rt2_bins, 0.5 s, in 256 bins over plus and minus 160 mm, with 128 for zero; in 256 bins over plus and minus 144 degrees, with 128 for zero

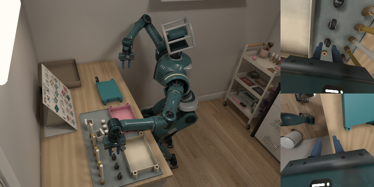R 371 -127 148, 1 0 -100, 95 30 1, 36. L 435 621 62, 1 0 -100, 96 29 1, 31. Base. Camera 399 1360 1049, -8 -79 -61, -100 5 7

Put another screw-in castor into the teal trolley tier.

0 128 128 128 128 128 128 172 128 128 107 128 128 128 184 128 128 128
